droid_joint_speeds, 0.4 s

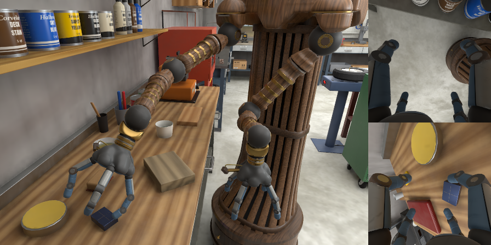R joints 4 72 -79 41 42 -48 -92, 1061 -2 965, 68 7 -73, -58 65 -49, 127, tips 0 -74 179, 74 0 179, 0 73 179, -74 0 179. L joints -71 38 96 113 -39 -104 52, 550 229 794, 0 0 -100, 0 -100 0, 195, tips 0 110 179, 110 0 179, 0 -110 179, -110 0 179. Torso joints 387. Camera 1279 589 1466, -65 -65 -40, -70 71 -1

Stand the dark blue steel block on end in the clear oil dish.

[-0.07, 0.00, 0.01, -0.12, 0.01, 0.04, -0.01, 0.34, 0.000, 0.000, 0.000, 0.000, 0.000, 0.000, 0.000, 0.000, 0.000, 0.000, 0.000, 0.000, 0.00, 0.00, 0.00, 0.00, 0.00, 0.00, 0.00, 0.00, 0.000, 0.000, 0.000, 0.000, 0.000, 0.000, 0.000, 0.000, 0.000, 0.000, 0.000, 0.000, 0.000]
